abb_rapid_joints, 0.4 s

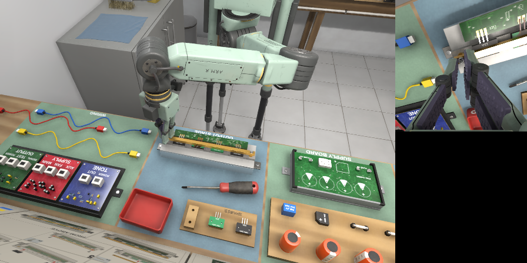R joints -43 105 75 100 72 102 131, 701 -78 77, 0 0 -100, 20 98 0, 8. Torso joints 537. Camera 1102 182 622, -61 -24 -75, -36 93 -1
MoveAbsJ [-43.1,104.8,74.6,100.0,72.3,102.0,130.5], vmax, fine, tool0;
g_MoveTo 7.9;
Set_torso [537.2];

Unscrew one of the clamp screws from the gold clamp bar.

MoveAbsJ [-45.7,110.4,78.7,100.7,67.7,96.5,76.1], vmax, fine, tool0;
g_MoveTo 0.0;
